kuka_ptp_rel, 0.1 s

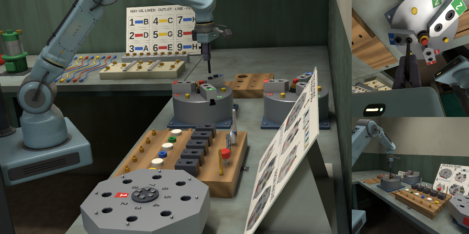R joints 18 35 9 76 -28 82 -161, 625 -132 207, 1 1 -100, -79 -62 -1, 7. Torso joints 458. Base. Camera -163 -1643 622, 37 86 -35, 90 -42 -9

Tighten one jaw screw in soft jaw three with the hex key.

PTP_REL {A1 0.02, A2 0.17, A3 0.07, A4 0.64, A5 0.27, A6 -0.98, A7 0.47}
GRIP(0.0)
